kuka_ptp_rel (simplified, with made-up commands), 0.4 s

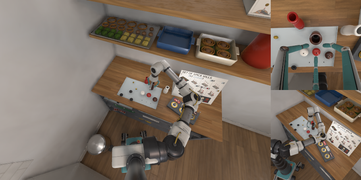R joints 78 46 -66 84 -101 103 4, 583 -232 116, 0 0 -100, -86 -51 0, 59, tips 0 -36 200, 31 18 200, -30 18 200. Torso joints 362. Base. Camera 70 -15 1010, 48 -4 -88, -10 -100 0

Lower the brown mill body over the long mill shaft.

PTP_REL {A1 1.12, A2 -1.62, A3 -0.29, A4 -6.82, A5 -1.14, A6 -0.62, A7 -5.13}
GRIP(58.8)
